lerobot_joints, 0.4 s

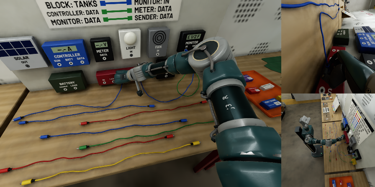R joints 102 20 -137 70 34 7 21, 742 -25 33, 72 -2 -69, 3 100 0, 2, tips 25 34 106, 19 57 107, 7 46 62, -10 44 56, -22 42 51. Torso joints 658. Base. Head -12 45. Camera 129 -19 522, 69 -15 -71, -21 -98 0
{"j1.pos": 101.7, "j2.pos": 20.2, "j3.pos": -136.9, "j4.pos": 70.2, "j5.pos": 33.6, "j6.pos": 7.1, "j7.pos": 20.8, "grip.pos": 2, "thumb_x.pos": 24.5, "thumb_y.pos": 34.1, "thumb_z.pos": 105.9, "index_x.pos": 18.6, "index_y.pos": 56.6, "index_z.pos": 107.3, "middle_x.pos": 6.7, "middle_y.pos": 45.6, "middle_z.pos": 61.9, "ring_x.pos": -10.1, "ring_y.pos": 43.7, "ring_z.pos": 55.6, "little_x.pos": -21.9, "little_y.pos": 42.0, "little_z.pos": 50.6, "t1.pos": 657.9, "forward.pos": 0.0, "left.pos": 0.0, "turn_left.pos": 0.0, "pan.pos": -12.0, "tilt.pos": 44.9}

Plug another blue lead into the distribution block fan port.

{"j1.pos": 101.9, "j2.pos": 21.2, "j3.pos": -136.2, "j4.pos": 71.2, "j5.pos": 33.3, "j6.pos": 5.8, "j7.pos": 20.2, "grip.pos": 0, "thumb_x.pos": 20.4, "thumb_y.pos": 57.8, "thumb_z.pos": 89.6, "index_x.pos": 23.9, "index_y.pos": 34.5, "index_z.pos": 91.2, "middle_x.pos": 6.8, "middle_y.pos": 45.6, "middle_z.pos": 62.0, "ring_x.pos": -10.3, "ring_y.pos": 43.7, "ring_z.pos": 55.4, "little_x.pos": -21.5, "little_y.pos": 42.0, "little_z.pos": 50.9, "t1.pos": 657.9, "forward.pos": 0.5, "left.pos": 0.1, "turn_left.pos": 0.0, "pan.pos": -12.0, "tilt.pos": 44.9}
